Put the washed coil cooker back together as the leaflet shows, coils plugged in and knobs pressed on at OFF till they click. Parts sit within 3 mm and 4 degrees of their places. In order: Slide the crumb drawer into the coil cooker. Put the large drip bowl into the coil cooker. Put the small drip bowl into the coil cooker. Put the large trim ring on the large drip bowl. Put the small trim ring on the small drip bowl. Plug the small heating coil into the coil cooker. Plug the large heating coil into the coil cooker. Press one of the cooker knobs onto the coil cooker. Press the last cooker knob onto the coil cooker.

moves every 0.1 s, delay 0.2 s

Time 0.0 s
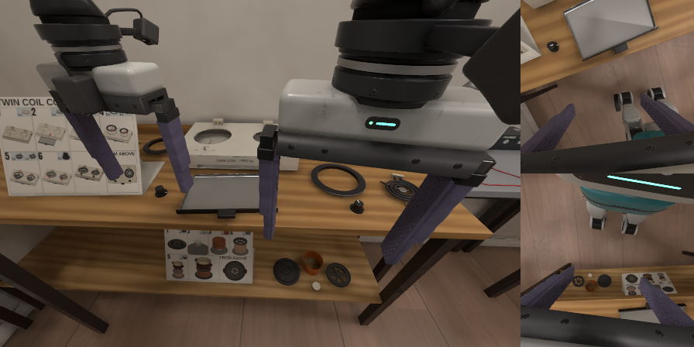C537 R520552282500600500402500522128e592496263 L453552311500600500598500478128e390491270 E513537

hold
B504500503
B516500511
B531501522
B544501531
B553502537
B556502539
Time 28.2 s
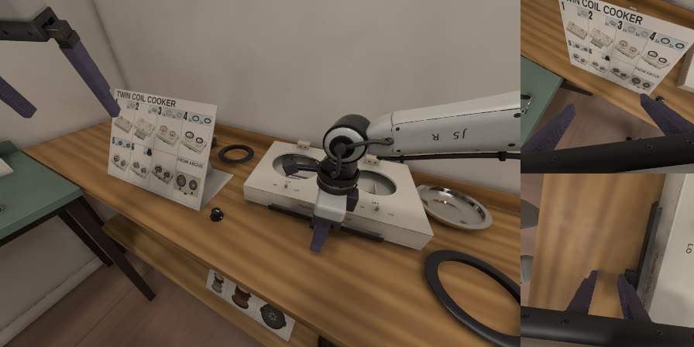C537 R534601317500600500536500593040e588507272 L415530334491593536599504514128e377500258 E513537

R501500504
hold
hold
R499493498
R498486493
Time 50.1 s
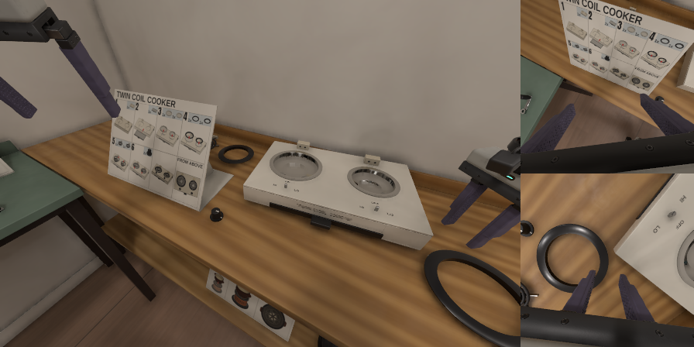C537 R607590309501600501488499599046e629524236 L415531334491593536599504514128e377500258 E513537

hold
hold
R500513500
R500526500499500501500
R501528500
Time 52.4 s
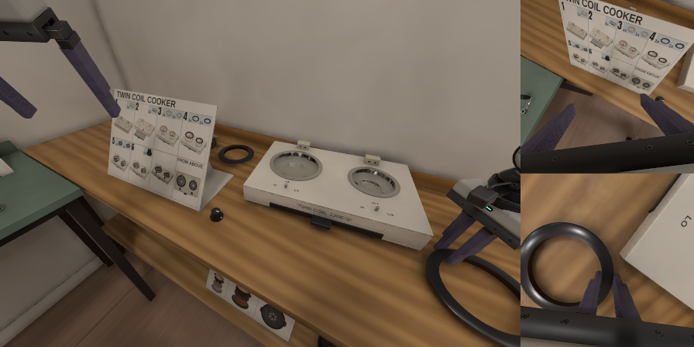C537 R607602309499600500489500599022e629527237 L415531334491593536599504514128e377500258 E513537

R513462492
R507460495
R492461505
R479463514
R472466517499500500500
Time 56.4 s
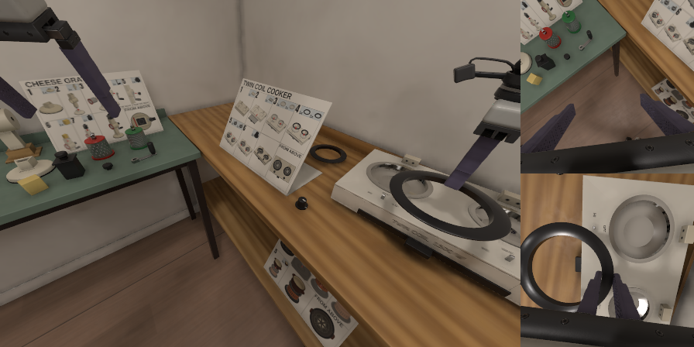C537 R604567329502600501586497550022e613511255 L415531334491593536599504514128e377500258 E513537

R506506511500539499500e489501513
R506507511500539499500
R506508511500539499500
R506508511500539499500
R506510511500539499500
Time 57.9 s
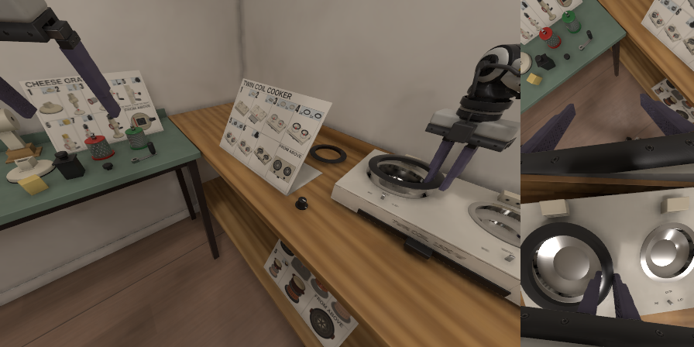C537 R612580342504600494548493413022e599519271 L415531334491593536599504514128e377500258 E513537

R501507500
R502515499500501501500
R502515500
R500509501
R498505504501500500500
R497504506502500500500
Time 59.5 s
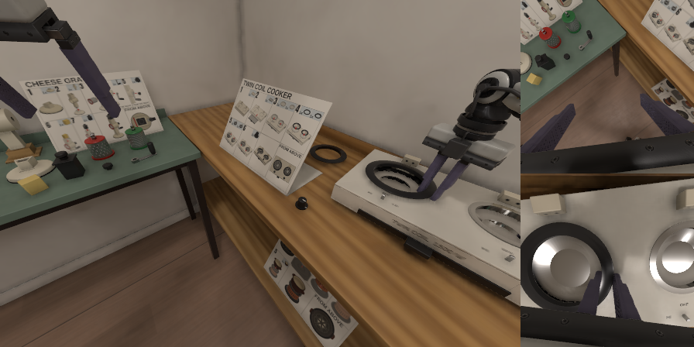C537 R612589342500600500548500412022e605522268 L415531334491593536599504514128e377500258 E513537

hold
hold
hold
R500499500
R500491500
R501481499
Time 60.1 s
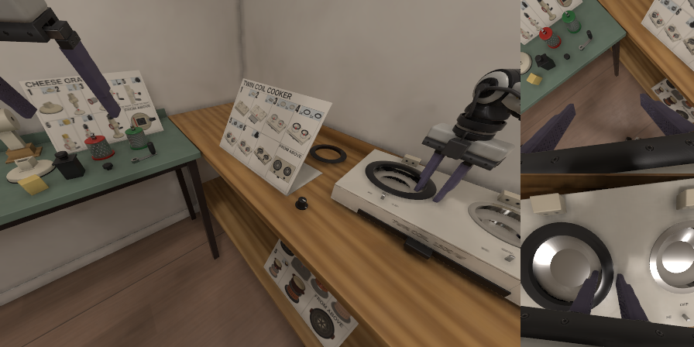C537 R612589343500600500548500412035e605522268 L415531334491593536599504514128e377500258 E513537

R503473494
R507471487
R516476474
R523482463e528484463
R526486457
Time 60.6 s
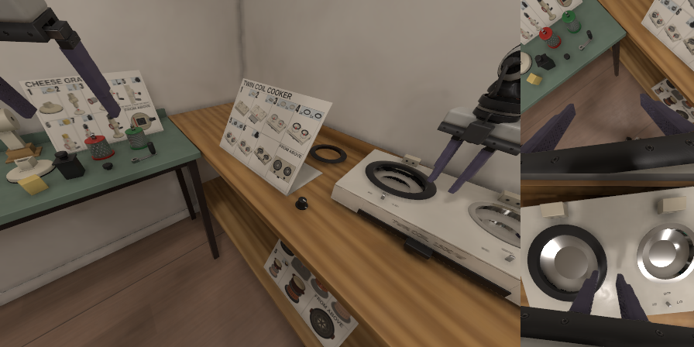C537 R615576336501600500548500412035e610516261 L415531334491593536599504514128e377500257 E513537

R526488456
R527489457
R525490459
R520492466
R514495477
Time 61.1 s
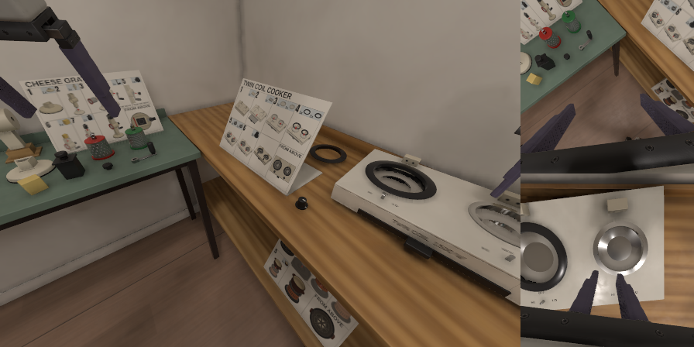C537 R630569313500600501548500412035e624512239 L415531334491593536599504514128e377500258 E513537

R507498489
hold
R500500500
hold
hold
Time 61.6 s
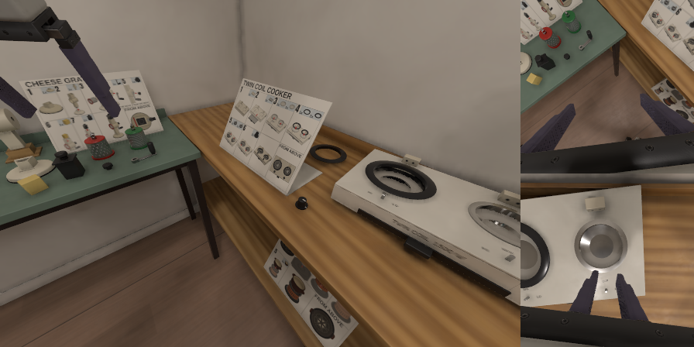C537 R634568307500600500548500412035e627513233 L415531334491593536599504514128e377500258 E513537

B500500509
B500500525
R499499501 B500500542
R498499501 L498500500 B500500554
L498500499 B500500562
R499500501 B500500565
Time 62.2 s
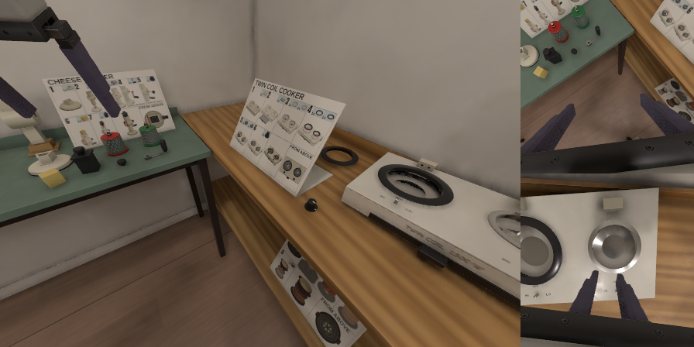C537 R633568307500600500548500412035e626513237 L415530334491593536599504514128e376500255 E513537

B500500563
R500500500 B500500555
B500500542
L501500500 B500500527
R501500499 L502500501 B502500510
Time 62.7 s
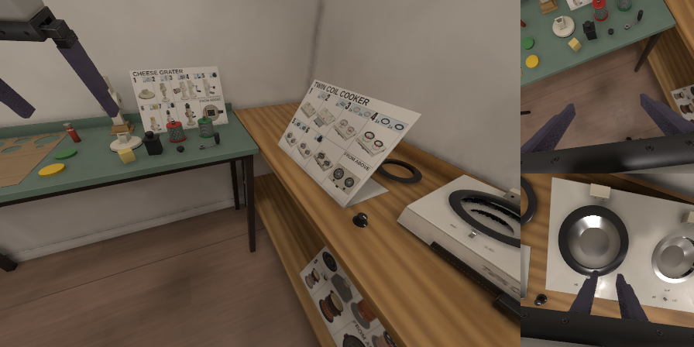C537 R633568307500600500548500412035e626513235 L415531333491593536599504514128e376501256 E513537

R502500498 L502500501 B511500501
R502501499 B526500499
B540500500
B544500500
B537500500
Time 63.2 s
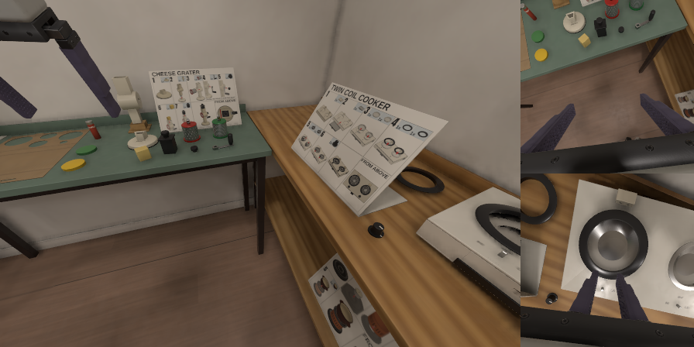C537 R634568307500600500548500412035e627513236 L415530334491593537599504514128e377501261 E513537

B521500500
hold
hold
hold
hold
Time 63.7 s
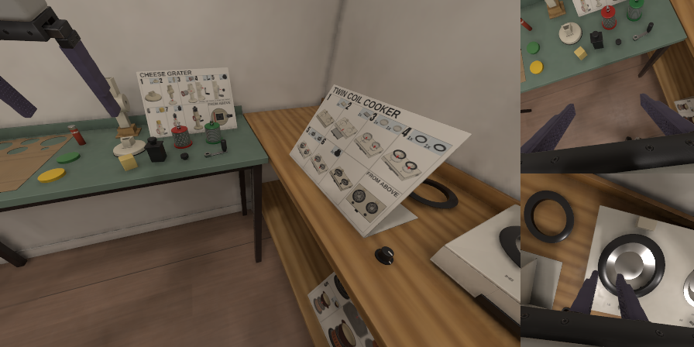C537 R634568307500600500548500412035e626513233 L415531334491593536599504514128e377500257 E513537

hold
hold
hold
E493500
E471500
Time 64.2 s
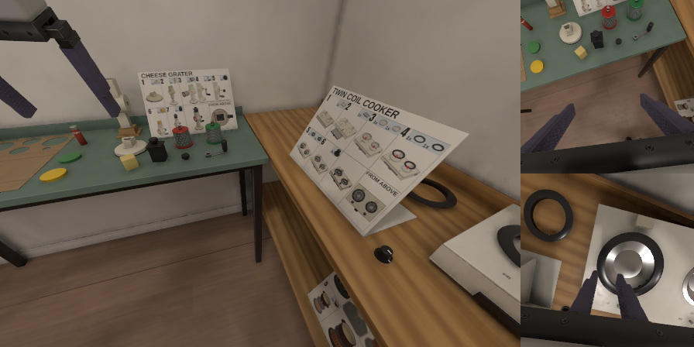C537 R634568307500600500548500412035e627513233 L415531334491593536599504514128e377500258 E513537

E440500
E407500
E380500
E363500
E360500
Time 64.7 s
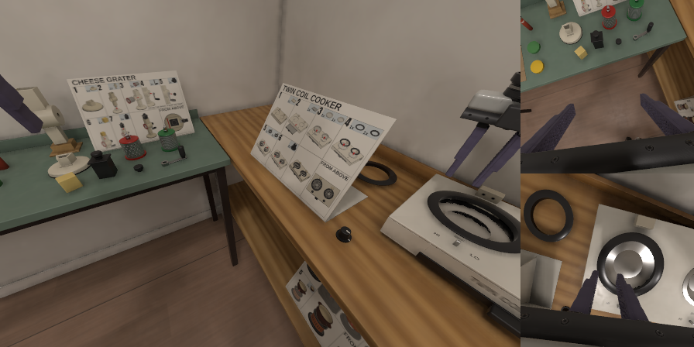C537 R598568348500600500575500434035e617513276 L384531298479593531588504547128e374500214 E493537

E370500
E393500
E425500
hold
hold
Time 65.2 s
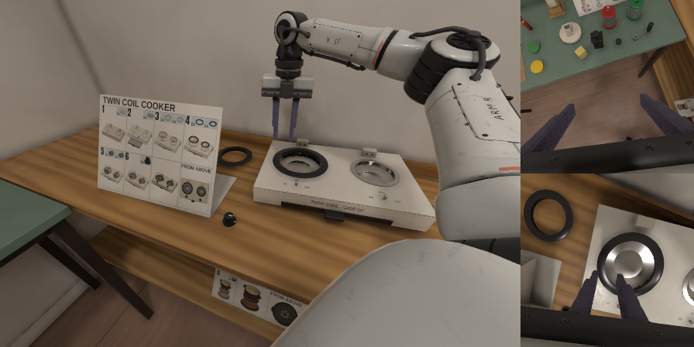C537 R504568383500600500600500494035e563513337 L364531212465593512542504591128e408500139 E456537

hold
hold
hold
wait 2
R487505503497508500511
R474511506493517501500
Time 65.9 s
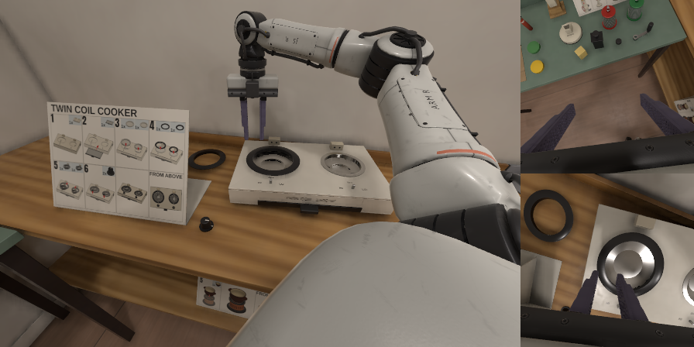C537 R494568382500600500600500500035e556513341 L366531204464593510536504593128e414500134 E452537

R466515507490525502500
R464515507489530503500
R465513507489532505500
R467512507490533506500
R467511508491533508500
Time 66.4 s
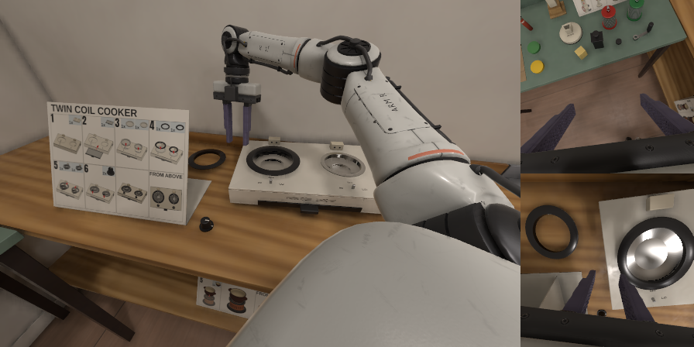C537 R477575386492598483589500454046e534517342 L366531204464593510536504593128e414500134 E452537

R466511509491533509500
R466511510492533510500
R465513512494532511500
R463515513496532512500
R463518513497530512500
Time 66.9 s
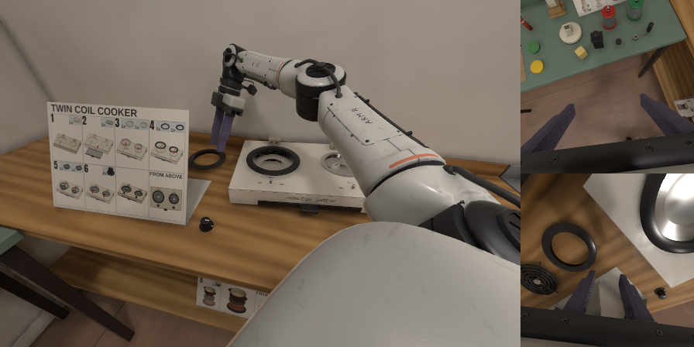C537 R458581391463591481545499411046e528525343 L366531204464593510536504593128e414500134 E452537

R473519510498521509500
R485517506500511505500
R494510503501505502500
hold
hold
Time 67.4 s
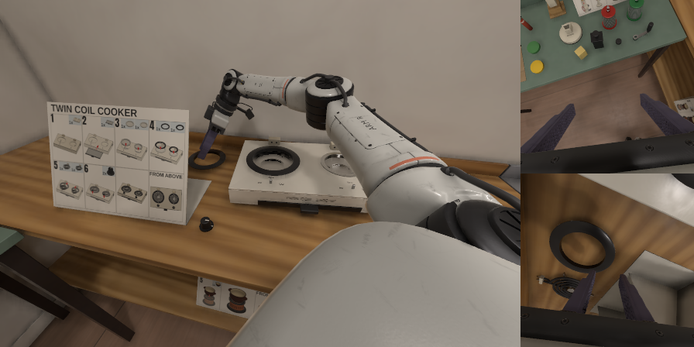C537 R446590395448585494512500401046e533530345 L366531204464593510536504593128e414500134 E452537

hold
hold
hold
R500500499
hold
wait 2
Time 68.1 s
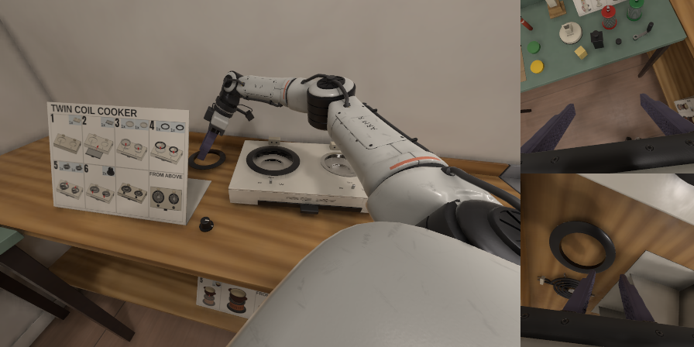C537 R446590395448585494512500401046e534530345 L366531204464593510536504593128e414500134 E452537

R502514499499495501500
R505527498499492501500
R504530499500494500500
R502523500500497500500
R500516500
R500510500
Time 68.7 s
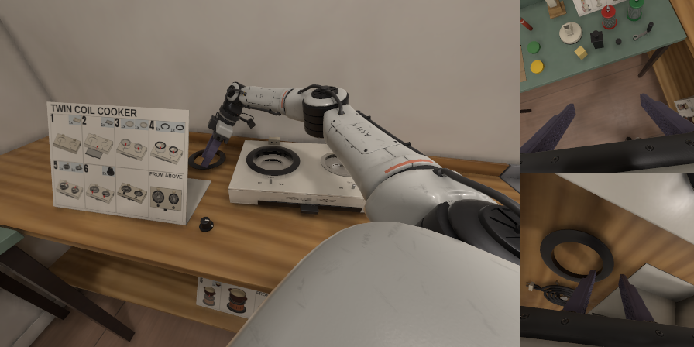C537 R448600394448585489521500402046e532536345 L366530204464593510536504593128e414500134 E452537

R500505500
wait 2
R500500500500500500460
R500500500500500500460
R500500500500500500460
hold
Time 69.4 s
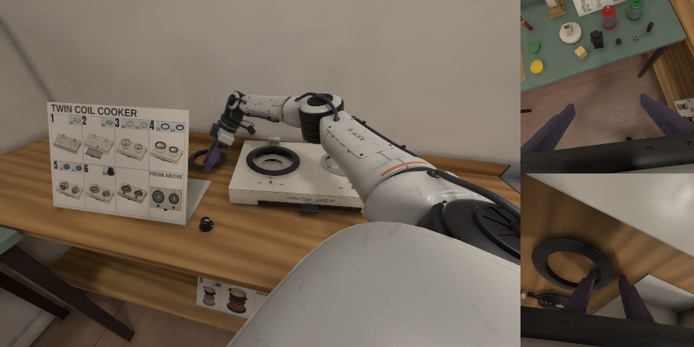C537 R448604394448585488521500402046e531538345 L366531204464593510536504593128e414500134 E452537

R500500500500500500460
R500500500500500500477
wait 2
R500498500
R500492500
R500484500
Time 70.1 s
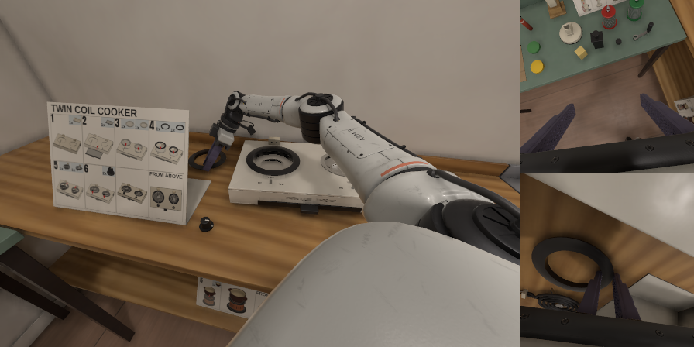C537 R448604394448585488521499402022e531538345 L366531204464593510536504593128e414500134 E452537

R503475499
R508467498e510480501
R519464495
R529464491
R538469488
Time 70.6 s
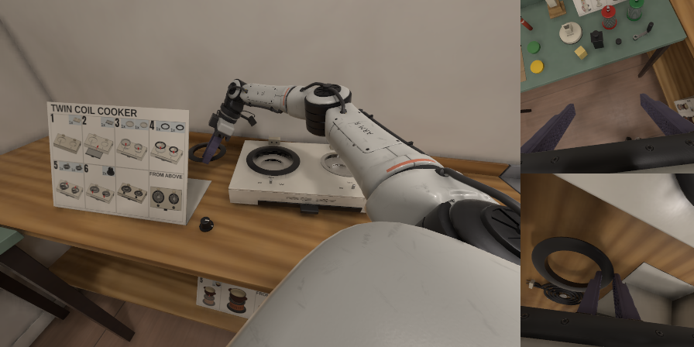C537 R450592394448585489521500402022e538529345 L366531204464593510536504593128e414500134 E452537

R543474487
R544477486
R544477486
R544477486
R543478487
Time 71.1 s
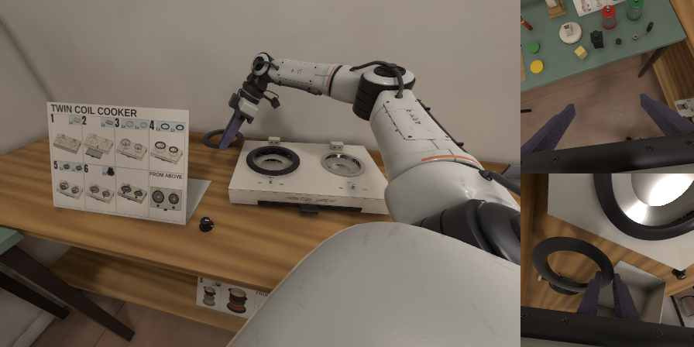C537 R472576387447584489520500402022e564525342 L366531204464593510536504593128e414500134 E452537

R534482490
R523488493
R511494497
R504498499
R500499500
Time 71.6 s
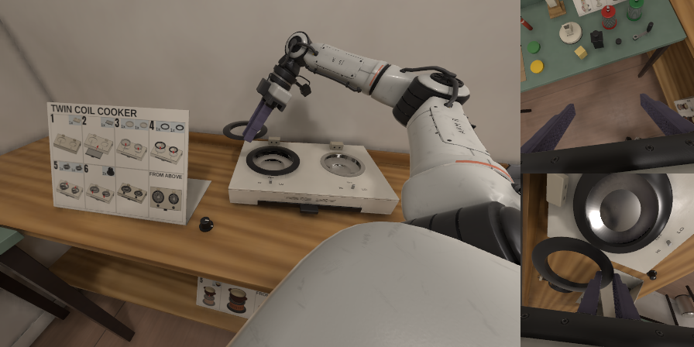C537 R490567382448584489521500402022e577527338 L366531204464593510536504593128e414500134 E452537

hold
hold
hold
B500500495
B500500482
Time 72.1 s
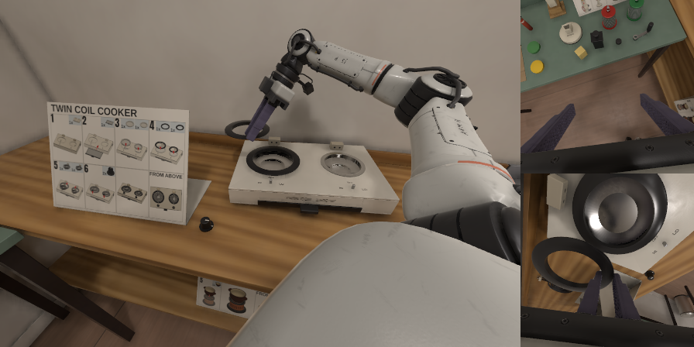C537 R490566382448585488521499402022e577527338 L366531204464593510536504593128e414500134 E452537

R501500500 L500500501 B500500464
R502501501 B500500449
R502500501 B500500442
L500500501 B500500442
B500500448
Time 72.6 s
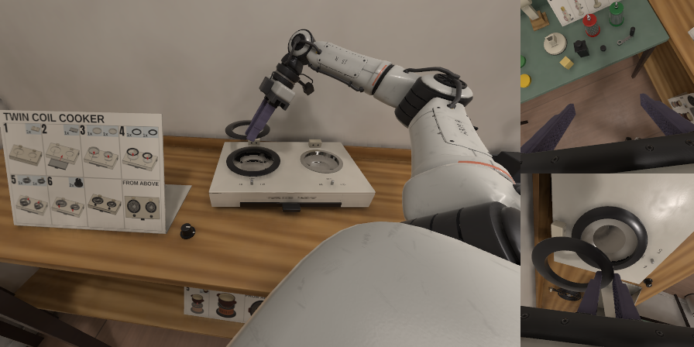C537 R491567382448585488521499402022e577527338 L366530204464593510536504593128e414500134 E452537

L500500500 B500500461
L500500499 B500500480
R499500499 L500500498
R498500499
hold
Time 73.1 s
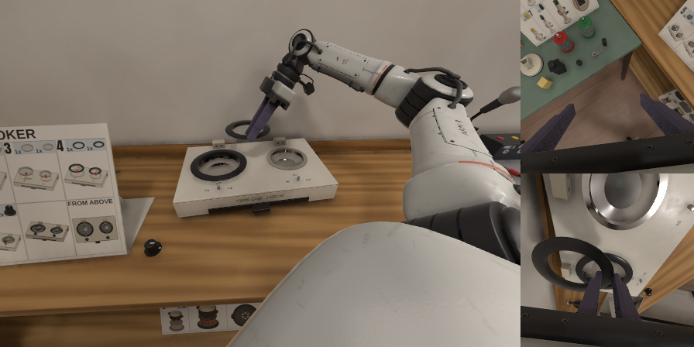C537 R490567382448584488521499402022e577527338 L366530204464593509536504593128e414500134 E452537

L500500500
hold
hold
R502500499
R514503495499503500500
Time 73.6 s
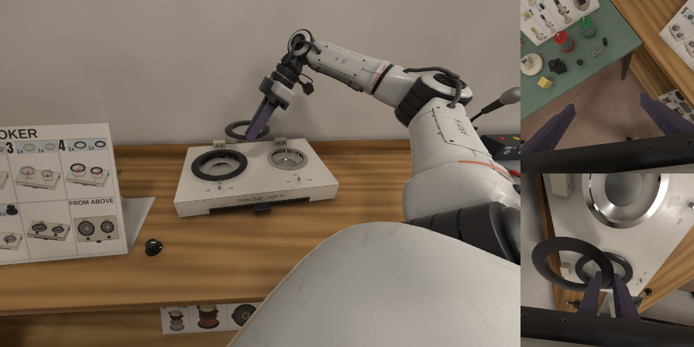C537 R490567382448585488521499402022e577527338 L366531204464593510536504593128e414500134 E452537

R528506489499507500500
R539509485498510500500
R544511483496513499500
R545514483496514499500
R543516483497513500500
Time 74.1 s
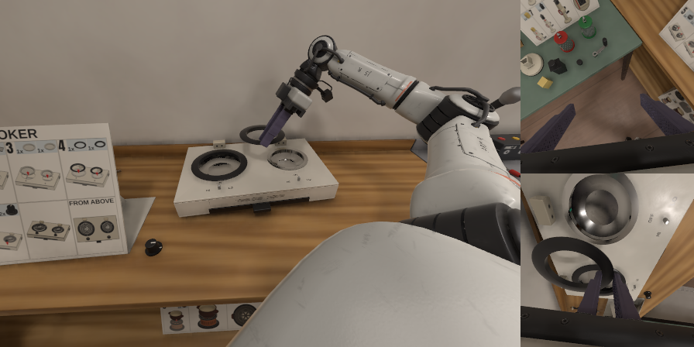C537 R506570376447584494505496400022e592538329 L366530204464593510536504593128e414500134 E452537

R530518488497509500500
R516518494498504499500e509514488
R506512498499501499500e503508495
hold
hold
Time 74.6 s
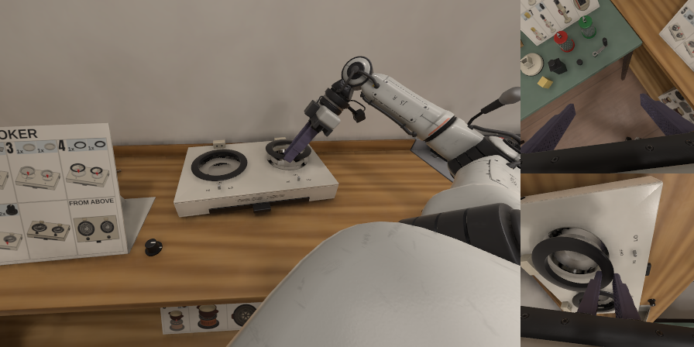C537 R520579370446584499491493401022e602550319 L366531204464593510536504593128e414500134 E452537

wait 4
R499500501
hold
hold
hold
R500508499
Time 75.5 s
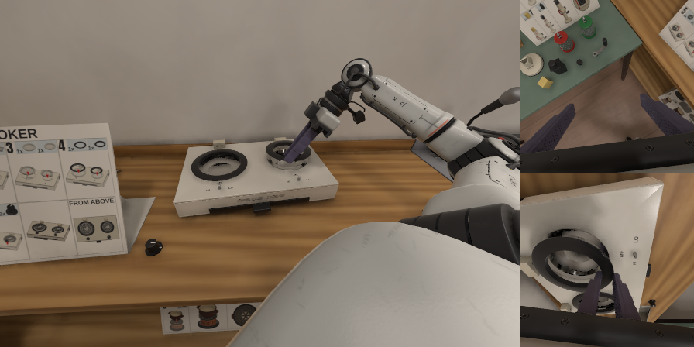C537 R519579371446584499491493401022e602549319 L366531204464593510536504593128e414500134 E452537

R500515499
R501514500
R501510501
R500506504
R501504506501501499500
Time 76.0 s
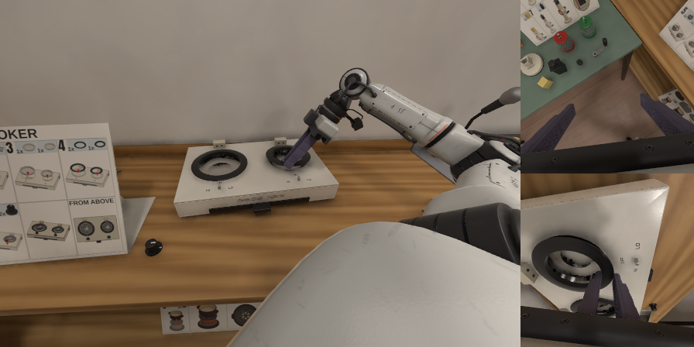C537 R520585371446584498491493401022e603550318 L366530204464593510536504593128e414500134 E452537

R501504504503501499500
R500505501504500500500
R500505499504500500500
R500504497503500499500
hold
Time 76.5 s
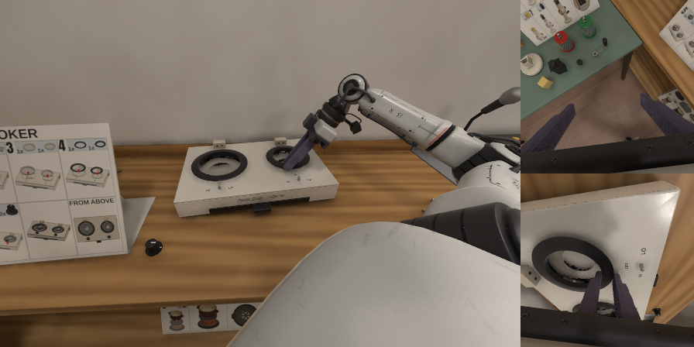C537 R520587372447585503490498400022e604551316 L366531204464593510536504593128e414500134 E452537

R500501499
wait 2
R500501499500500500513
hold
R500501500
hold
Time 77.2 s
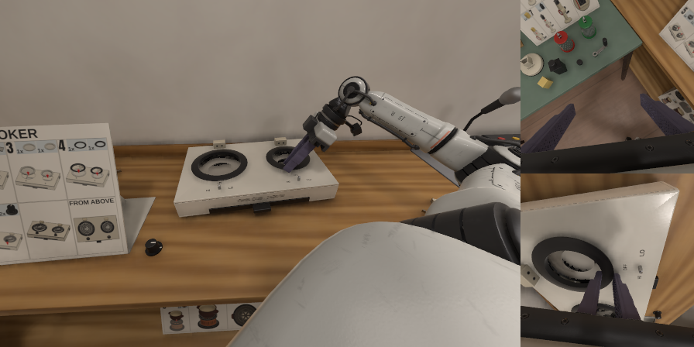C537 R520587371447585504490499400022e604551316 L366531204464593510536504593128e414500134 E452537

hold
hold
R500496499
R500487499
R506480499e498502502
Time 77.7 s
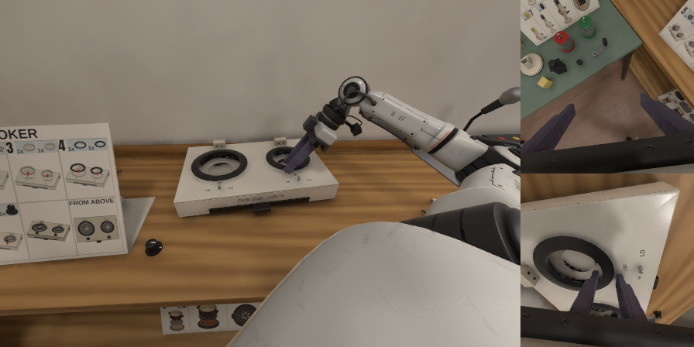C537 R520587371448585504490499400035e604551316 L366531204464593510536504593128e414500134 E452537

R517480496
R530486493500500499472
R542493491499501496500
R549499490499502494500
R551503489499502493500
